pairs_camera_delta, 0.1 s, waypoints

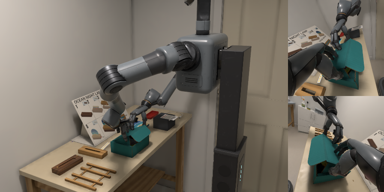R -36 184 1655, -4 100 -4, -86 -6 -51, 55, tips 17 12 123, 27 84 125, 6 83 124, -13 40 67. L -100 212 1546, 26 83 50, 7 50 -87, 55, tips 17 -11 124, 27 -83 125, 6 -83 125, -13 -40 67. Base. Camera 762, -2 -96 -29

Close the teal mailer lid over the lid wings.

R: position x=+1 y=+2 z=+0 rotation rx=+2.5 ry=+0.7 rz=-1.4 grip=-2 thumb thumb_x=+0 thumb_y=+0 thumb_z=+1 index index_x=+0 index_y=-4 index_z=+0 middle middle_x=+0 middle_y=+0 middle_z=+0 ring ring_x=+0 ring_y=+0 ring_z=+0 | L: position x=+3 y=+3 z=-1 rotation rx=-2.1 ry=-0.3 rz=+0.9 grip=+1 thumb thumb_x=+1 thumb_y=-1 thumb_z=-1 index index_x=+0 index_y=+0 index_z=+0 middle middle_x=+0 middle_y=+0 middle_z=+0 ring ring_x=+0 ring_y=+0 ring_z=+0 | base forward=+0 left=+0 turn_left=+0.0
